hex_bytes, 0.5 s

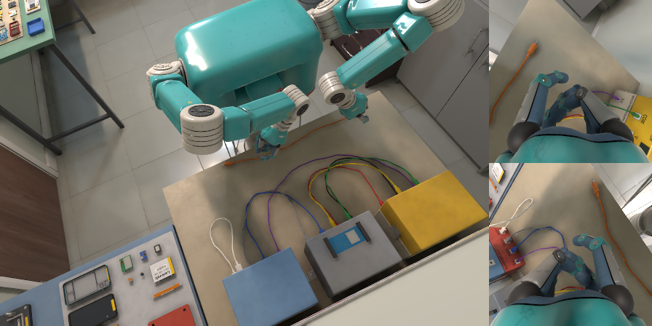R -61 886 478, -49 82 -28, 72 57 40, 0, tips 0 24 80, 14 0 124, 0 -5 97, -14 0 123. L 274 888 601, 56 82 13, 79 -58 20, 0, tips 0 -24 80, 13 0 123, 0 5 97, -14 0 123. Base. Camera 1021, -11 89 45, 99 13 0

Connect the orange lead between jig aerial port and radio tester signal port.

AFD86EBA27F89C1A68FFF800800800800800800800800800800800800A905C7A437FD9C3585FFF800800800800800800800800800800800800800800800
